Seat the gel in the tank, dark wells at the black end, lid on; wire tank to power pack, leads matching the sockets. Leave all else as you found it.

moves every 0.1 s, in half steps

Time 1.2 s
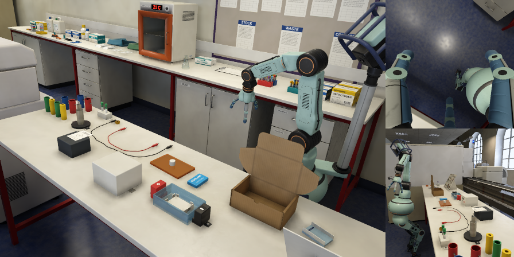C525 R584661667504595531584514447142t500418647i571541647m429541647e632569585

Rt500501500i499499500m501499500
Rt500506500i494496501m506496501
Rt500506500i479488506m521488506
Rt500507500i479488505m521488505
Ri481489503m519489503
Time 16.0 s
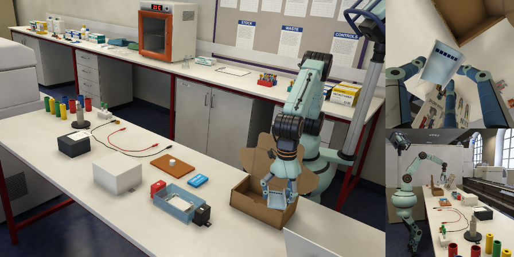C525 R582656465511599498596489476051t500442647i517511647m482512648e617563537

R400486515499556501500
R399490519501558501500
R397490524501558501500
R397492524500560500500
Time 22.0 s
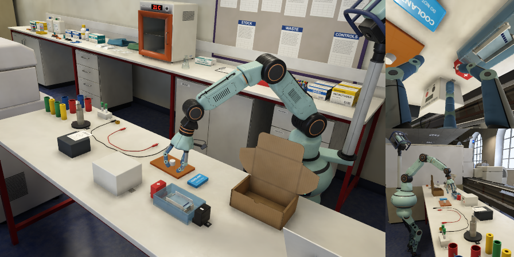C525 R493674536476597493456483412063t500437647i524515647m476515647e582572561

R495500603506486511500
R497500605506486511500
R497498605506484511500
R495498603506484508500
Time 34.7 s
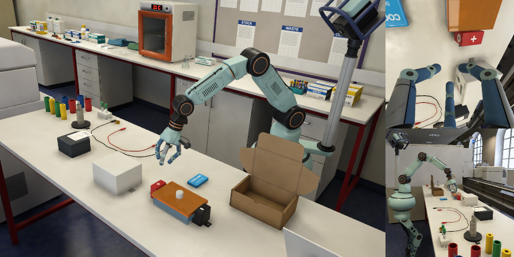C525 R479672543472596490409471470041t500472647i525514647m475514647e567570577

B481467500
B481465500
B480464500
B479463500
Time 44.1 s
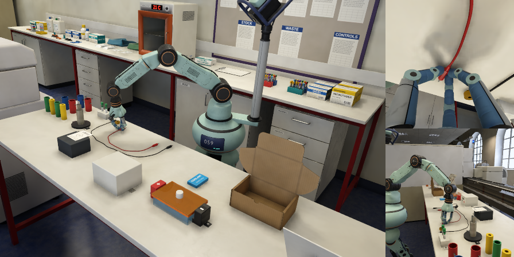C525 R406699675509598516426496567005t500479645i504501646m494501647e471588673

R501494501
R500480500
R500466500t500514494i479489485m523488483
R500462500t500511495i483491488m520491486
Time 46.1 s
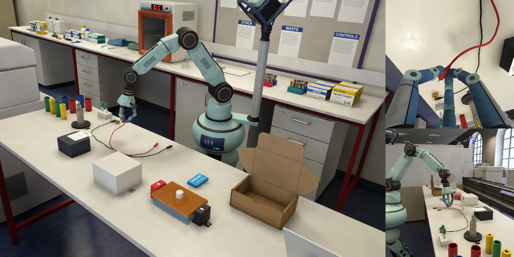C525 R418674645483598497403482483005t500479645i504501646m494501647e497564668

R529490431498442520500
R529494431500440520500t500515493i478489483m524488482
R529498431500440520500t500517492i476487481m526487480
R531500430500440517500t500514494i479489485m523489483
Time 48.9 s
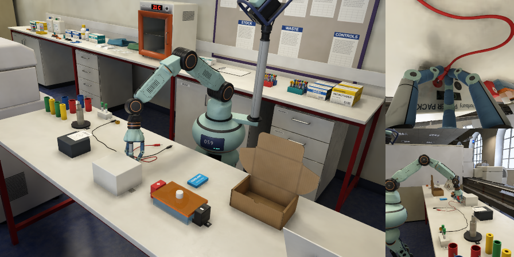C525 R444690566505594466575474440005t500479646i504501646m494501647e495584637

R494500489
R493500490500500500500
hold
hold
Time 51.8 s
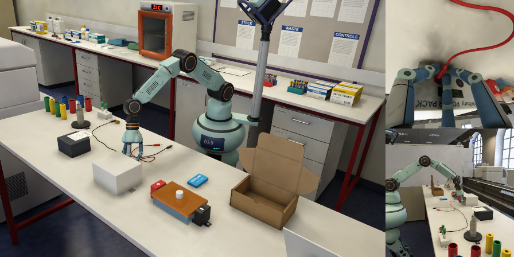C525 R443690563504594465576474440015t500471645i507504647m491498648e494586635

Rm502503497
Rm499511499
Rt500502501i496498499m503504500
R500502497497502503500
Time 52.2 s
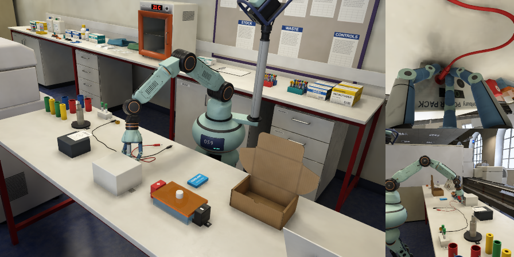C525 R442690564504593464576474440013t500472646i508505648m495503646e494586636

R500502497493504507500t500503501i495497499
R501504501490506507500t500504500
R502504504489506509500t500504501m501500500
R500504506488506510500t500505500
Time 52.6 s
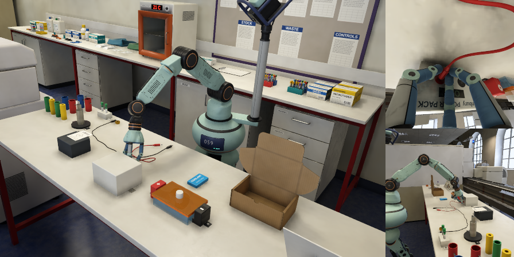C525 R442691564496590457575474439010t500476647i507503648m494503647e496583637

R500502506488506510500t500505500
R502502504489506509500t500506498i489494494m509495495
R502504504492504506500t500519490i472484478m526485479
R500502503496502504500t500531481i461478459m538478461
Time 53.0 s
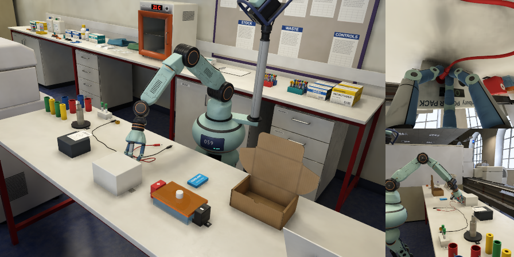C525 R442691564490586450574474439005t500479646i505502647m494502647e498580638

R500502503t500534477i459477451m541477453
Ri459477451m541477453
hold
Rt500532479
Ri459476452
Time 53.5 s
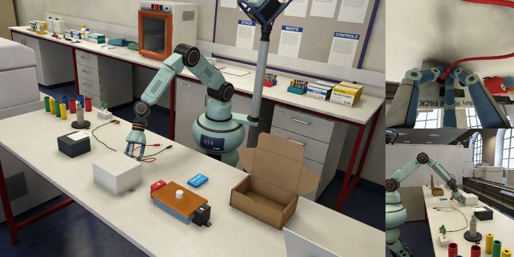C525 R442691564489586450575474439004t500481645i504502647m495503647e498579639

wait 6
R503500500
R504498496
R500498492
R496498490
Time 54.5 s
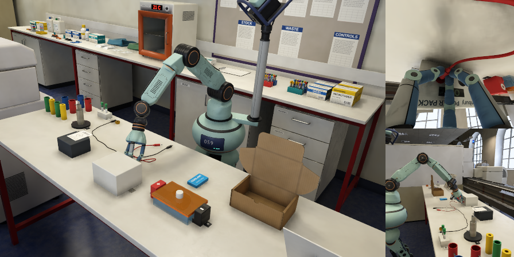C525 R442691563489586451574474438004t500481645i504502647m495502647e498580638

R490500488
R488500486
R487500485
R485500481
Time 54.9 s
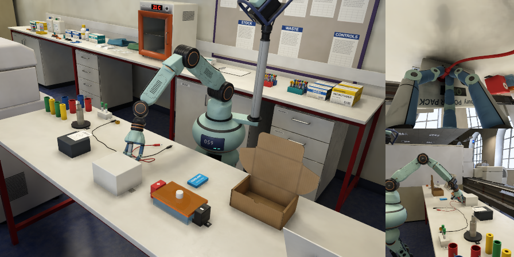C525 R441691562489586451574474438003t500481645i505502647m496502646e497581638

hold
Rm539478454
Ri458477451
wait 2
R496504493
R503504500
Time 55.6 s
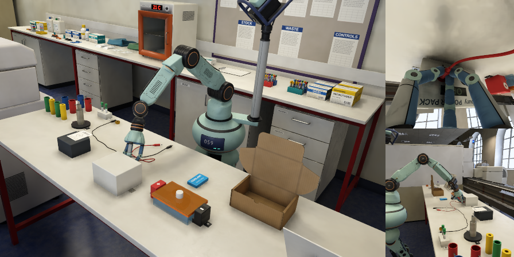C525 R441691562489586451574474438003t500481645i505502647m496502646e497581637

R503504500
hold
R501502499
hold
Rt500519489i467481468m531483471
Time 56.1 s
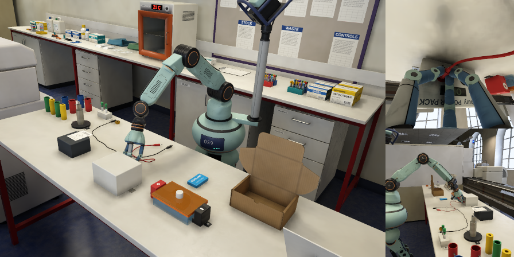C525 R441691562489586450574474438003t500481645i505502647m496502646e498580638

Rt500484499i501501498m497502500
Rt500482498i502502499
Rt500482498
R499500501t500490501
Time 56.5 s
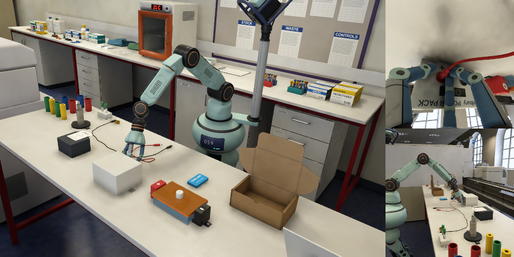C525 R442691562489586450574474438020t500462643i507504647m493504646e498581638

Rt500500503
R500500500t500505503m501500500
hold
Rt500503501
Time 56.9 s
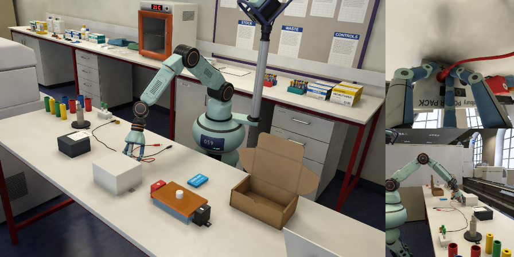C525 R441691562489586450574474438018t500466646i507504647m493504647e498581638

hold
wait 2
R504484510
R509468520
R515452531500502500500
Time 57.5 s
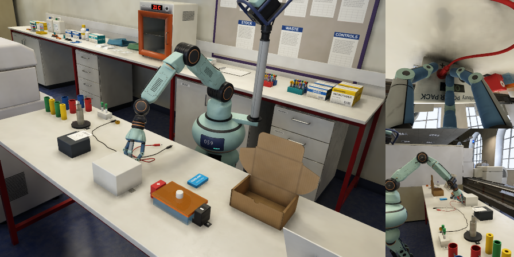C525 R442688564489586450574474438018t500466647i508504647m493504647e499577640

R518446539501508496500
R517444541502526486500
R512450539504544479500
R511464538505556474500
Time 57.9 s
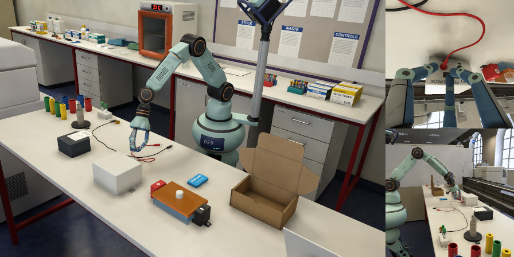C525 R446676573487588454559469425018t500466647i508504647m493504647e506567647

R512480536504562473500
R511494535502564474500
R508502535501566476500
R509504537498568476500
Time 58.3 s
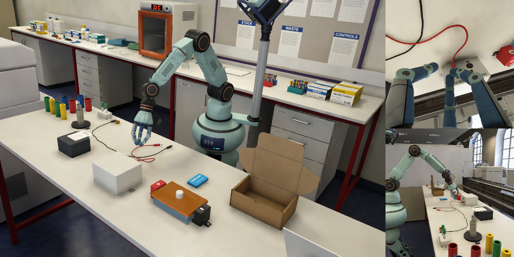C525 R448674582484591462511464407018t500466647i508504647m493504647e510563650

R511502538495568476500
R509504539494570478500
R509504539494570478500
R509504539492570479500
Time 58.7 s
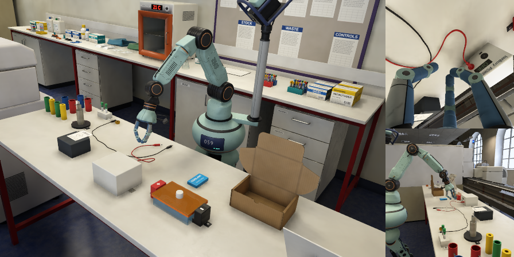C525 R450674590481593468457463418018t500466647i508504647m493504647e513560653

R509504539492568482500
R511504538494568480500
R509504537495568479500
R508504538497568477500
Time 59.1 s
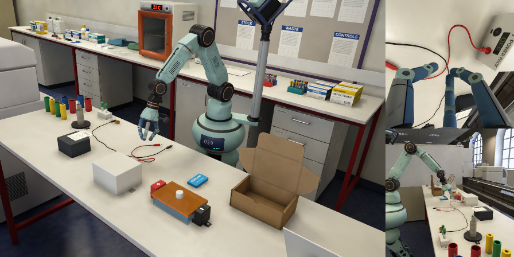C525 R452675599479594474417469453018t500466647i508504647m493504647e515558656

R508504538498566476500
R508502535498564476500
R508502535499562475500
R508504535501562473500
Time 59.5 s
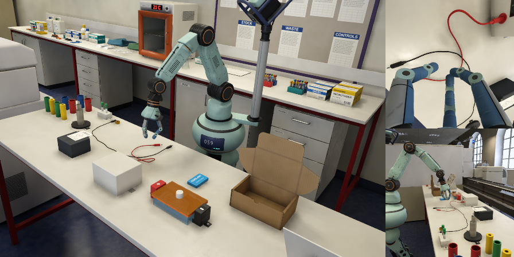C525 R454676607486597481401485500018t500466647i508504647m493504647e515557658

R506504534502562474500
R506504534504564479500
R508504535505564480500
R508502535508562480500
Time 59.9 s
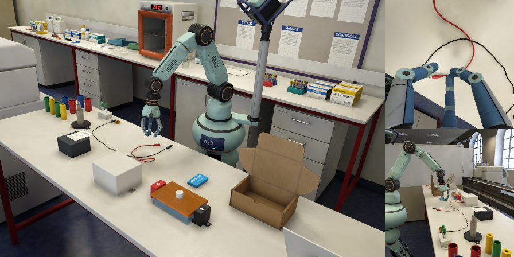C525 R456676614494599488409500541018t500466647i508504647m493504647e514557659

R506502534511562480500
R506506534512564481500
R506510534514564486500
R506522534515564487500
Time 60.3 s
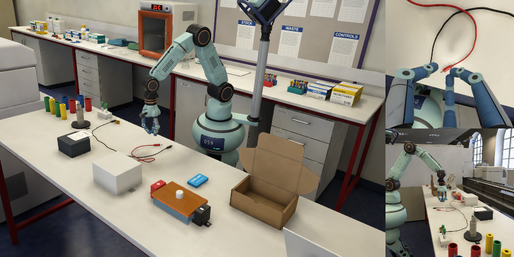C525 R458678623505600498444505583018t500466647i508504647m493504647e511558660

R508534532517560488500
R511548527515550490500
R515554519511536494500
R516548512506518497500
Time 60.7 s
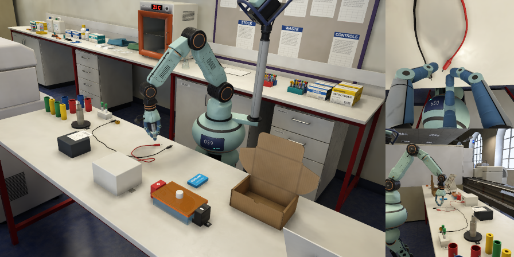C525 R461687630513599505479498598018t500466647i508504647m493504647e505562657

R514536505503504500500
R509520503
R503506500500500500500
hold
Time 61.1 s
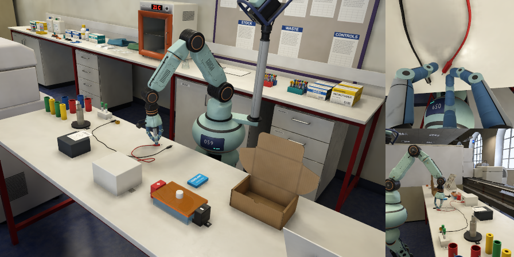C525 R463692630513599506481497598018t500466647i508504647m493504647e503564655

hold
R496510504
R493518510500498500500
R493522507
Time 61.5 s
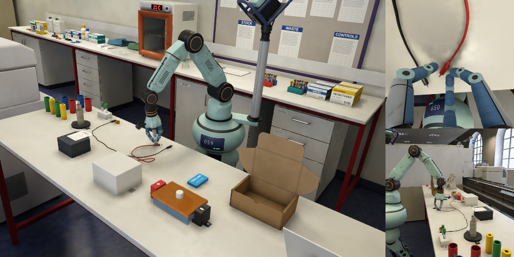C525 R462695632513599506481497598018t500466647i508504647m493504647e502565655

R497520503
R500520500
R500518500
hold
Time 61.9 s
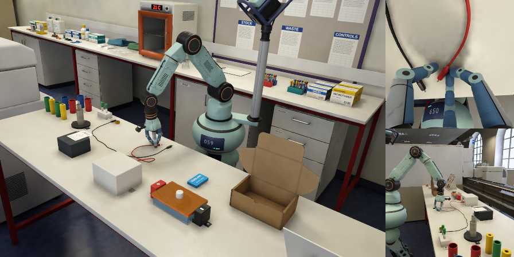C525 R462698632513599506480497598017t500467646i507504646m493504647e500567654

Ri500499500
R500506500
Ri500499501
Rt500504500i497498500m504498500
hold
Rt500504500
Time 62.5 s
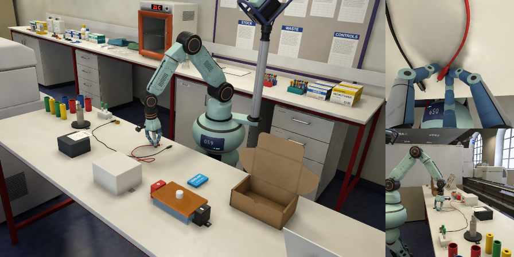C525 R461698632513599505480497598014t500469646i506503647m493503648e500567654

Rt500504500
Rt500504500i498499500
Rt500504500
Rt500504500i499500500
Rt500504500
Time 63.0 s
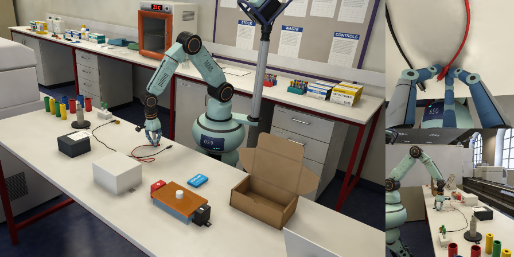C525 R461698632513599506480497598010t500475646i505502647m493503648e500567654

Rt500504500
Rt500500501m504499498
Rt500507497i489494493m514493492
R501498501t500515493i480489485m523488483
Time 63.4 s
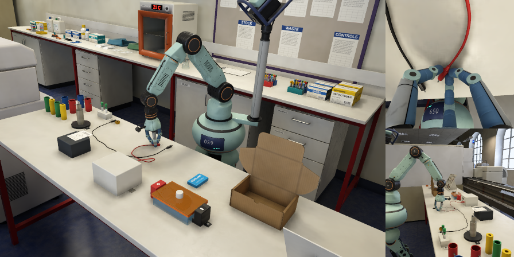C525 R461698632513599506480497598008t500477646i505502647m493503648e500567654

R501486501t500520490i474485478m529484476
R500470500
R500462500i474487479m528486477
R500464500
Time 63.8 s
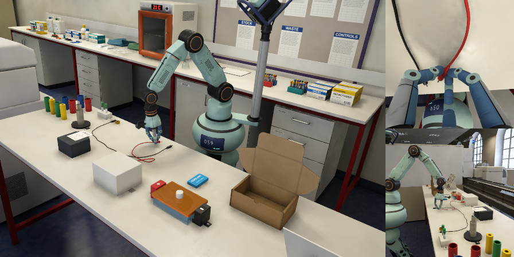C525 R462693632513599506480497598005t500479645i505501646m495501647e503564656

R500472500
R500486500
hold
hold
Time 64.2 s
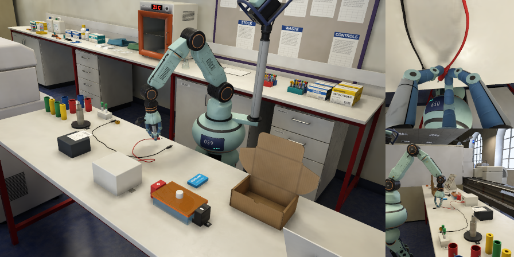C525 R462689632513599506480497598005t500479645i505501646m495501647e504563657

R500500500
R500498497500498500500
R497492483494488500500
R495484465489476500500
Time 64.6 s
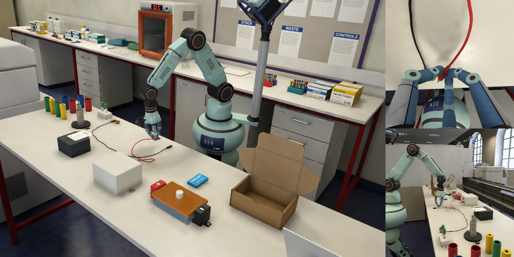C525 R461688629513599504474500597005t500479645i505501646m495501647e505563657

R493476446483462500500
R491470431477450501500
R488468422476444499500
R490468418475442501500
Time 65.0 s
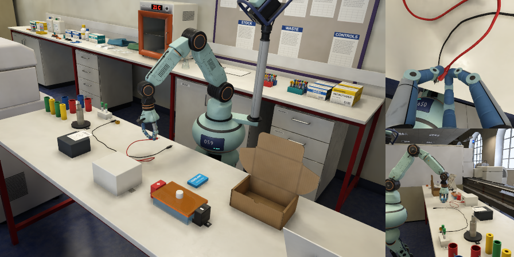C525 R459681613514599493440514579005t500479645i505501646m495501647e506563655

R492468418473440502500
R497470422475440503500
R502476425473440505500
R505482428473440508500
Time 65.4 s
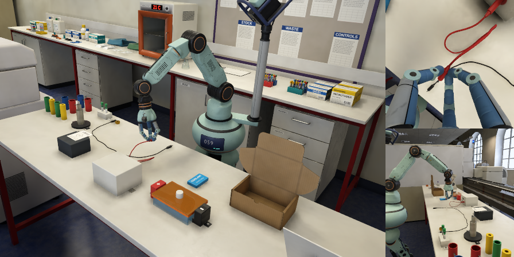C525 R459675596517597481411524540005t500479645i505501646m495501647e505565651

R511486430473440511500
R517490436472440512500
R521496440472442512500
R525498441471442513500
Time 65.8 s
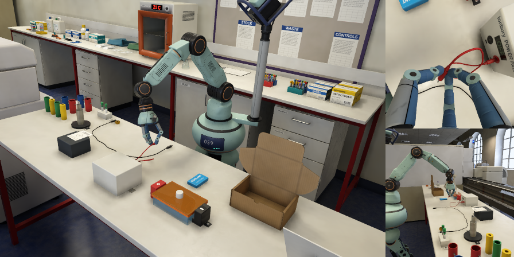C525 R463674581520593469402519492005t500479645i505501646m495501647e505567648

R525500441469442515500
R527500443471444516500
R526500444468446516500
R524500446468446516500
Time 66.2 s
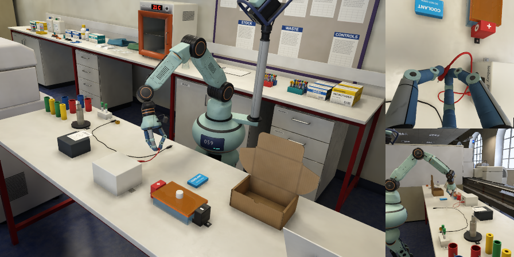C525 R468673569524588459411503454005t500479645i505501646m495501647e506569644

R524500448468446516500
R524500448466450515500
R523500450464450515500
R523502453464450515500
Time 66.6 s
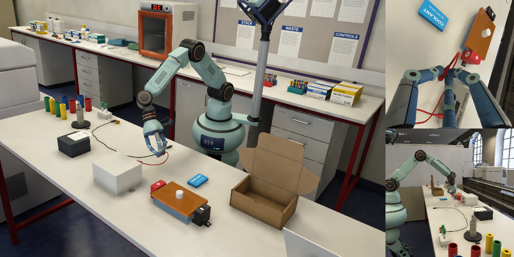C525 R474673556534578448441475423005t500479645i505501646m495501647e504574640

R524506457464452518500
R527512463462456519500
R529514467461458521500
R530518471460458522500
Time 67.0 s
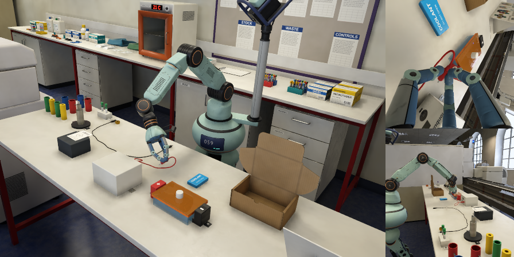C525 R481675548543568440474446420005t500479645i505501646m495501647e502579636

R532522478460460522500
R532526484458464524500
R534530488455466524500
R534530491455466524500
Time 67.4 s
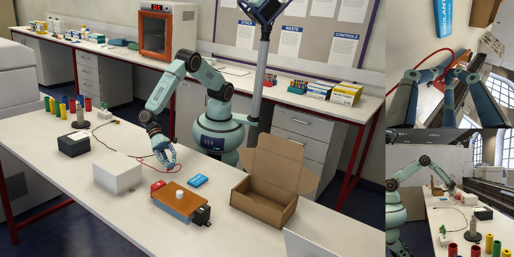C525 R489681544550555433506421440005t500479645i505501646m495501647e500584632

R534532491454466525500
R534532491455468524500
R522530488465474519500
R507522481476482513500
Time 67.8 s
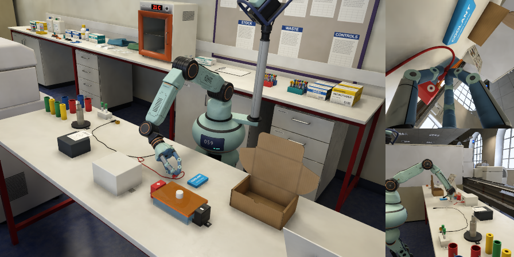C525 R494687542556544430528410466005t500479645i505501646m495501647e497593627

R492516476487490507500
R484514476
R488506486
hold
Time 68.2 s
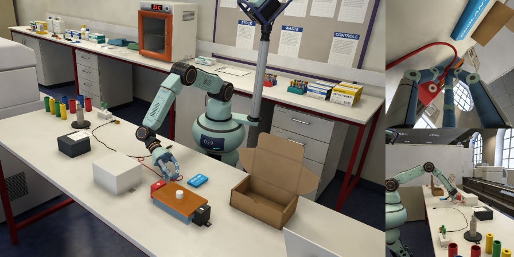C525 R492689537558542430532409472005t500479645i505501646m495501647e495599625

R500500500
hold
R499502499
R488502489
